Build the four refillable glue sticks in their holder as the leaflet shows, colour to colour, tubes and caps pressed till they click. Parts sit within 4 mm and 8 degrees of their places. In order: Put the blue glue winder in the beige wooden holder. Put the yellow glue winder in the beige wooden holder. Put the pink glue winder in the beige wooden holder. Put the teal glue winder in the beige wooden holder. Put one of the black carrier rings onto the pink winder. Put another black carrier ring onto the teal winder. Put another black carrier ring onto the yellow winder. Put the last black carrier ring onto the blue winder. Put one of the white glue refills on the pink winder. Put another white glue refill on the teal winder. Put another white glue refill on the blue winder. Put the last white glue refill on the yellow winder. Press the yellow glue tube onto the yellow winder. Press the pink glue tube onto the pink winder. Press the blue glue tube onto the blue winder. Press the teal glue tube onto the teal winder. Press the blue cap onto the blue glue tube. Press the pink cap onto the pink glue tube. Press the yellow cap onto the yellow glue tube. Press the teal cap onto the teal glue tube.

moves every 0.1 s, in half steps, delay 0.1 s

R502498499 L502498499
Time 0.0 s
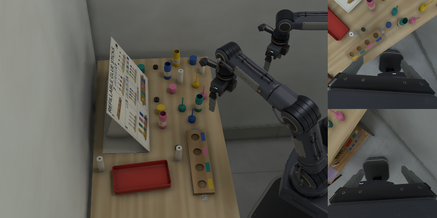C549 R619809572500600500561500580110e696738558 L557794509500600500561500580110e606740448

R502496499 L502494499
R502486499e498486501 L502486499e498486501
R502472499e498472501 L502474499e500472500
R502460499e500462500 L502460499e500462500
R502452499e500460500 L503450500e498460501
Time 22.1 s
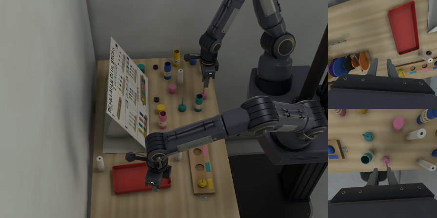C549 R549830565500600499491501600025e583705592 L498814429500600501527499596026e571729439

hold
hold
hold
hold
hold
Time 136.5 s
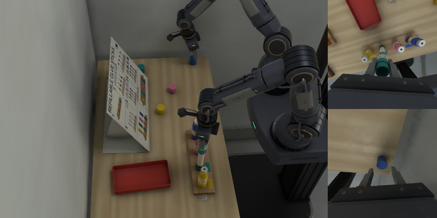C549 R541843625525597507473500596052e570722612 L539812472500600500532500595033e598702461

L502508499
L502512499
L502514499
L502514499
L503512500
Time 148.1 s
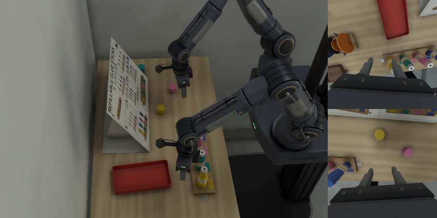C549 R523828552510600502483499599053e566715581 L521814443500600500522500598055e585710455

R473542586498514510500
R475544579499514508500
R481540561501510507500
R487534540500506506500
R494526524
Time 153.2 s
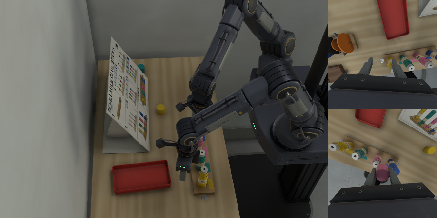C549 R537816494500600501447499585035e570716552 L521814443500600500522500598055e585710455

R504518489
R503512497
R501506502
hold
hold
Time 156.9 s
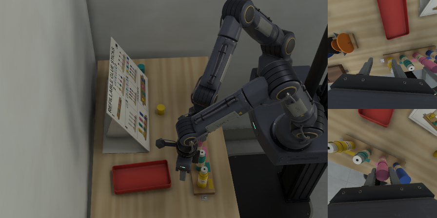C549 R539826490500600500445500583035e568721546 L521814443500600500522500598055e584710455

hold
hold
R505498503494500508500
R507490505486500517500
R504490505484500521500
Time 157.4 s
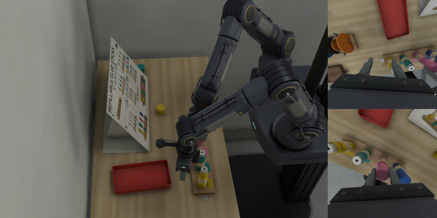C549 R539826490497600498445500583035e569719546 L521814443500600500522500598055e584710455

R504494505485500523500
R505500503
R504502502497500505500
R498502501
R497502500
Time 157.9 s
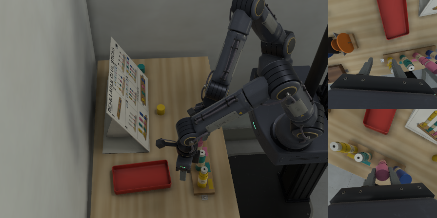C549 R539826490483598489445500583035e575714548 L521814443500600500522500598055e584710455

R496500498
R497498497502500499500
R500498500505500490500
R501500502510500484500
R498502501511500482500
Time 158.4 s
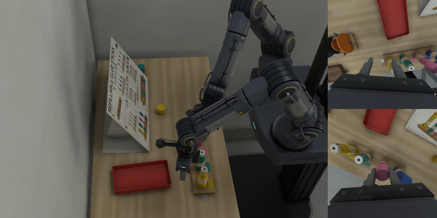C549 R538826490485598490445500583035e573715547 L521814443500600500522500598055e584710455

R501504502511500482500
R504504502508500485500
R505506503505500490500
hold
R503500503502500499500
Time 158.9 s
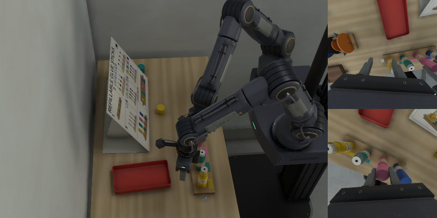C549 R538827490499600499445500583035e567721546 L521814443500600500522500598055e584710455

hold
hold
R501510502
R501520502
R501526502
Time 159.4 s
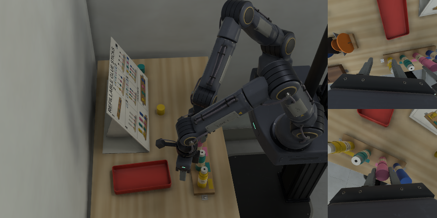C549 R539828490500600500445500583035e567722545 L521814443500600500522500598055e585710455

R503524503
R504522505
R503518503
R503510503
R503500503500500500519
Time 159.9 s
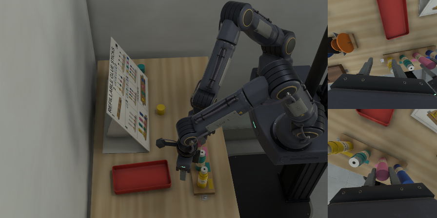C549 R538831490500600500445500583035e566723544 L522814443500600500522500598055e584710455

R503498503
hold
hold
hold
hold
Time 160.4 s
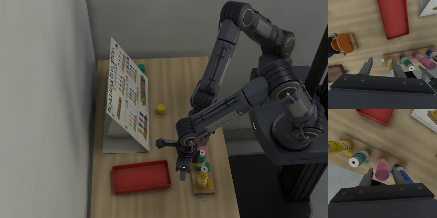C549 R539831490500600500445500583054e566723544 L521814443500600500522500598055e585710455

R501494502
R501468502
R500440506
R493420522
R483420541498498501500 L501500507
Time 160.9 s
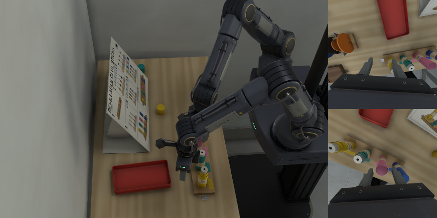C549 R538822491500600500445500583054e568720547 L521814443500600500522500598055e585710455

R469450566498496501500 L496504532
R459488585498496501500 L491510560
R453506596500496503500 L485514584
R453512596500496503500 L482516599
R454514594497496503500 L482518605e471510556
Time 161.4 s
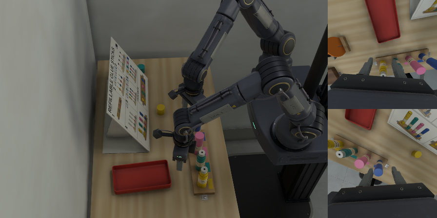C549 R528814511498600499442500581054e570713563 L519817457500600500522500598055e582711459

R454516594497496503500 L482518605
R454516594500494503500 L483518604
R454514594500494503500 L482520605
R454514594497496503500 L480518603
R454514594498496504500 L482518605
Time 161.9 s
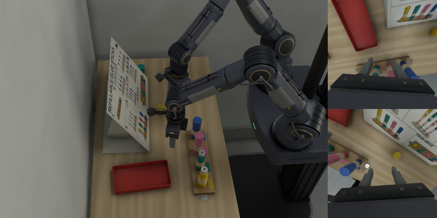C549 R514819536496600496438501578054e567714578 L513823486500600500522500598055e574714475

R454514594498496504500 L482518605
R454514591500496503500 L482520602
R454514591500496503500 L482520602
R454514591498496501500 L482522602
R456512590497496503500 L482524599
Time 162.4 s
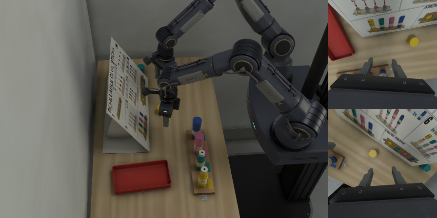C549 R501823563494600494435500576054e564719591 L507828515500600500522500598055e567722491

R456514590498496504500 L482528599
R456516590498496504500 L484534595
R454520591500496503500 L484540592
R453522590500496503500 L487540571
R456528587498496504500 L494538545
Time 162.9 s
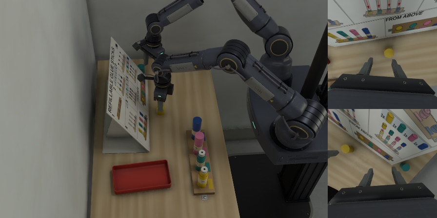C549 R488828588492599492432501573054e560728603 L502838541501600500522500598055e562737508

R459536585498496504500 L498530523
R463542576500496503500 L499518508
R473544555 L500508500
R483542536500498503500
R492530515
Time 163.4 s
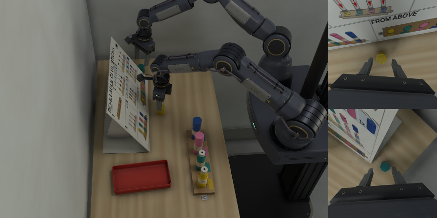C549 R478840608491599490429500571054e553743611 L501844546500600500522500598055e560745512

R498518504
R502510499
hold
hold
hold
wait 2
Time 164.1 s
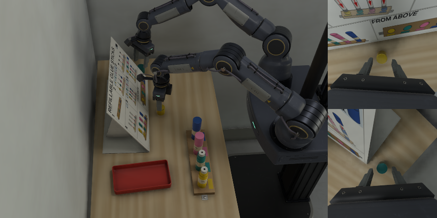C549 R477844609490599490429500570054e552747613 L501844546500600500522500598055e560745512

R502496496 L502498496
hold
R502498496 L502498496
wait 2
L503528497
L503554497
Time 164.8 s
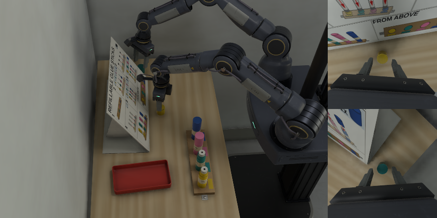C549 R477844609490599490429500570054e552747612 L501844546500600500522500598055e560745512

L503554497
L502534499
R503496497 L502516499
hold
hold
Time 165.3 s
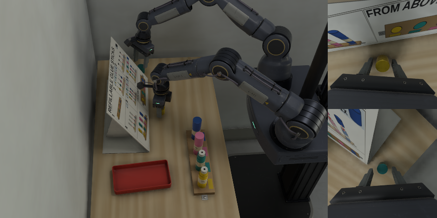C549 R477844609490599490429500570054e552747612 L501855545500600500522500598055e558751513

L503498497500500500460
L503498497500500500460
L502498499500500500460
L502498499500500500460
L503498497500500500464
hold
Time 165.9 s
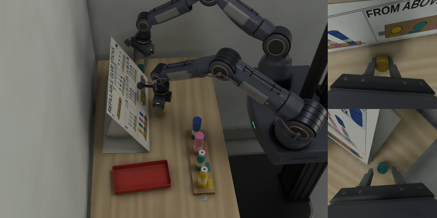C549 R477844609490599490429500570054e552747612 L501855545500600500522500598035e558752513

L502494499
L505470496
L507442489
L512422474
L521414456500498500500e528426474
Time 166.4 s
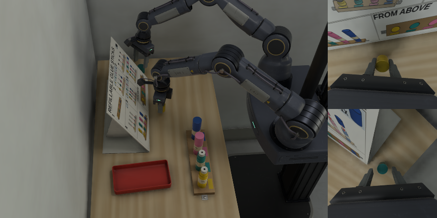C549 R477844609490599490429500570054e552747612 L502847544500600500522500598035e559747512

L528418437
L533432427500498500500
L535444418500498500500
L538454412499496498500
L540464408499496498500
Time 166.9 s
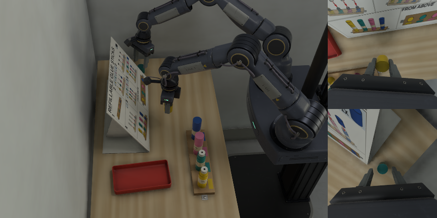C549 R477844609490599490429500570054e552747612 L510828525499600500520500598035e568725501

L542470404
L542476401500496500500
L543478403
L543480403499496498500
L543482403
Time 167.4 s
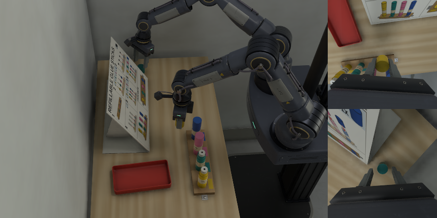C549 R477844609490599490429500570054e552747612 L521821500500600500517500599035e577712484

L542482404500496500500
L542484404500496500500
L543486403
L543488403499496498500
L542494404
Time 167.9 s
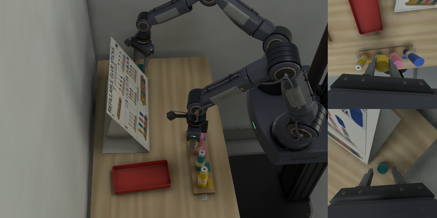C549 R477844609490599490429500570054e552747612 L532817473500600500514500599035e588705468

L540500408500496500500
L535506423
L524512445
L514514470
L507514486
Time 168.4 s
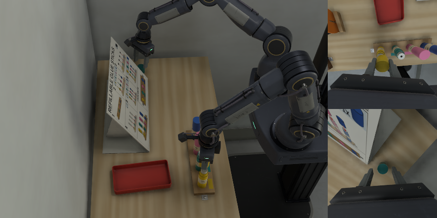C549 R477843609490599490429500570054e551747612 L540818454500600500511500599035e595703458

L505512493
L503508497
hold
hold
hold
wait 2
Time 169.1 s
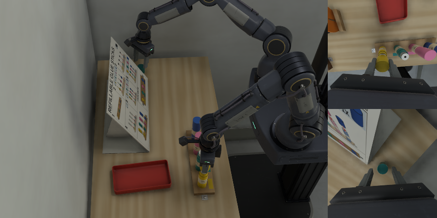C549 R477843609490599490429500570054e551747612 L541821453500600500512500599035e594704457

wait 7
L501512502
L501526502
L503526500
L503516500500498500500
L503512500
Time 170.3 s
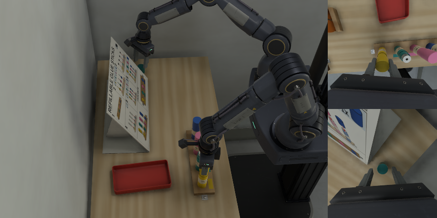C549 R477844609490599490429500570054e551747612 L541825453500600500511500599035e591706457

L502512499
L502508499
hold
hold
L503498500
L503492500
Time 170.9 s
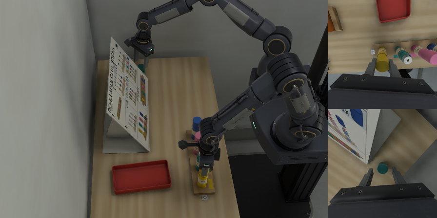C549 R477844609490599490429500570054e551747612 L541826453500600499511501599035e589706458

L502490499
L502494499
L502500499
L502506499
L502508499
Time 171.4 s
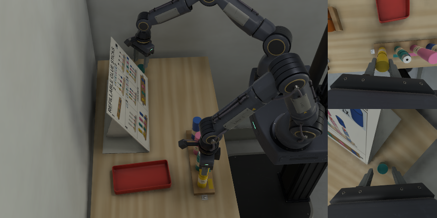C549 R477843609490599490429500570054e552747612 L541825453500600500511500599035e590706457

L502510499
L502506499
hold
hold
L503510500e489504509
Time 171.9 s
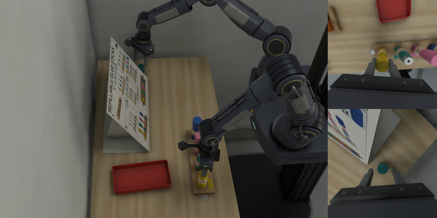C549 R477843609490599490429500570054e552747612 L540827453500600500511500599035e589707457

L503520500
L502526499
R503502500 L502526499
R502528499 L503520500
R502554499 L503518500
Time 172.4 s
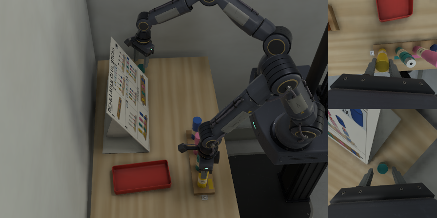C549 R477844609490599490429500570054e551747612 L540831453500600500511500599035e585708458

R500552497 L502508499
R502532499 L504500499
R502512499 L504498499
hold
hold
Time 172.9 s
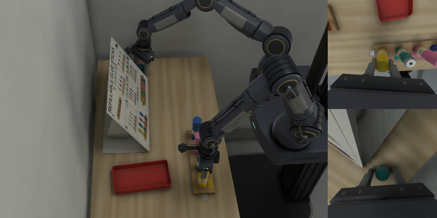C549 R477855609490599490429500570054e549754613 L540831453500600500511500599035e586708458

R502498499500500500460 L502498499500500500519
R502498499500500500460
R502498499500500500460
R503498500500500500460
R503498500500500500490
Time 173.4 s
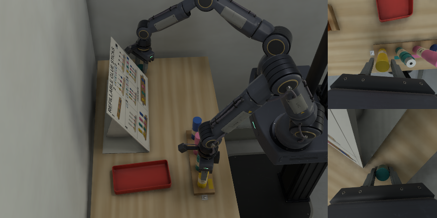C549 R477854609490599490429500570035e549754613 L541831453500600500511500599054e586708458

R502498499500500500490
R502494499500500500490 L503496500
R503468497 L503474500
R505438493e515466503 L500450497
R510412481500502500500 L494428490
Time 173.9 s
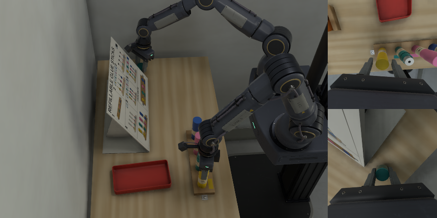C549 R477850608490599490429500570034e550752612 L540827453500600500511500599054e588707458

R517402470 L485422479
R522408452500502500500 L468444459
R529418436 L451470439500500500540
R535434423500502500500 L444494432500500500540
R540446414499504498500 L447504435500500500540
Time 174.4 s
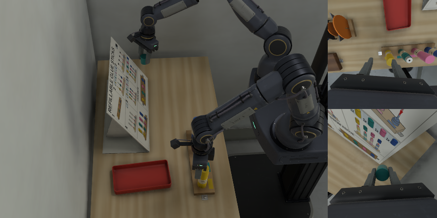C549 R483826596489599490430499572034e557734609 L532813442500600500511500599054e594705456

R544462407499504498500 L460506447500500500540
R545472404500504500500 L472504464498500501540
R546482403500504500500 L482502476498500501540
R546490403499504498500 L490500485500500500529
R546494403499504498500
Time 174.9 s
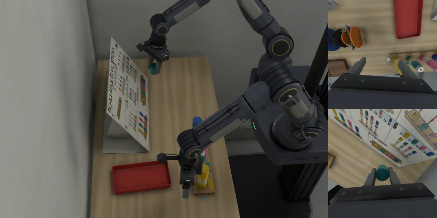C549 R494819570489599491433500574034e564721599 L523814431500600500511500599103e584711452

R546494403500504500500 L500500500
R545494401500504500500
R545496401500504500500
R546496403500504500500
R548494402 L503498500
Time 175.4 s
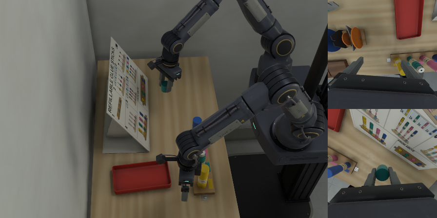C549 R506817543489599492436500577034e566716586 L522814431501600500511500599110e583711452

R545494404497504500500
R546496403499504498500
R548496402500504500500
R546496400500504500500
R546496403498504501500
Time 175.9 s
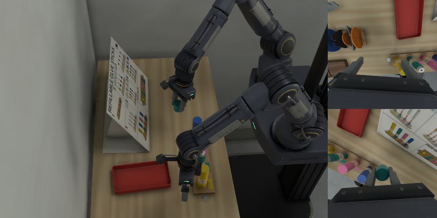C549 R519816516489599492439500579034e568714571 L522814430500600500511500599110e584711452

R546496403498504501500
R545496404500504500500
R545498404500504500500
R545502404e505520435
R544504407499504498500
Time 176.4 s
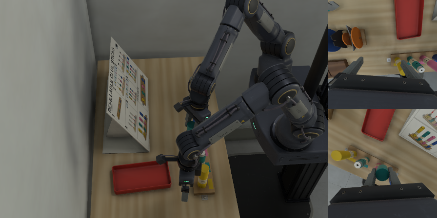C549 R531816489488599493442499582034e571715552 L522814430500600500511500599110e584711452

R538508421
R529510441498502501500
R520512465
R510510481
R506508492
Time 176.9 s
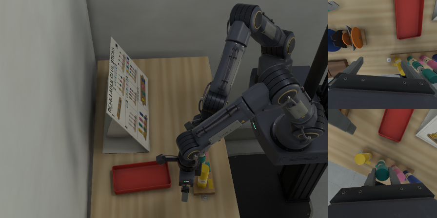C549 R539819472488599492444500583034e573721538 L522814430500600500511500599110e584711452

R503506497
R503502500
hold
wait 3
R502498506 L503498503
R501500507
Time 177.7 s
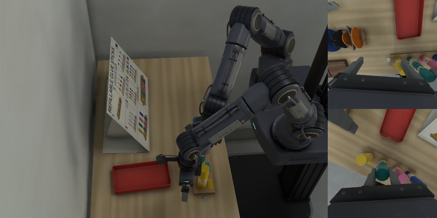C549 R539820471488599492444500583034e573722537 L522814430500600500511500599110e584711452

R501500504500502500500
R503498503
hold
hold
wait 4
R503512500
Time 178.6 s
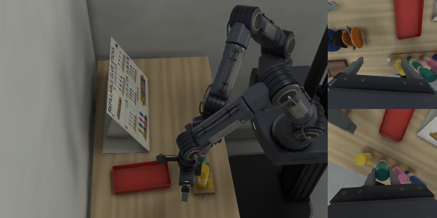C549 R539820471488599492445500583034e573721537 L522814431500600500511500599110e584711452

R502524499
R502524499
R501516502
R503514503
R503512503
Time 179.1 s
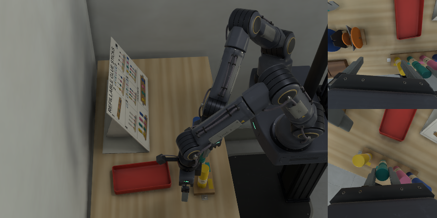C549 R539825471488599492445500583034e572723535 L522814430500600500511500599110e584711452

R501506502
R501502502
hold
hold
R501508504
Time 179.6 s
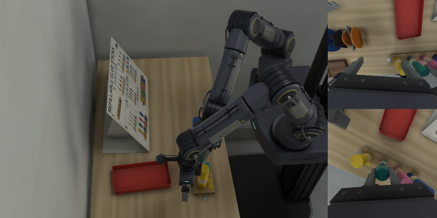C549 R539827471488599492445500583034e572724534 L522814431500600500511500599110e584711452

R501520504
R501526502
R501524502
R503522503
R501518504
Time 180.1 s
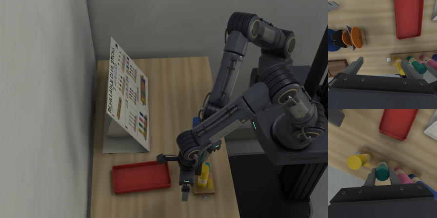C549 R539830471488599492445500583034e571726533 L523814431500600500511500599110e584711452

R501508504
R502500506500500500519 L500498503
R503498503
hold
hold
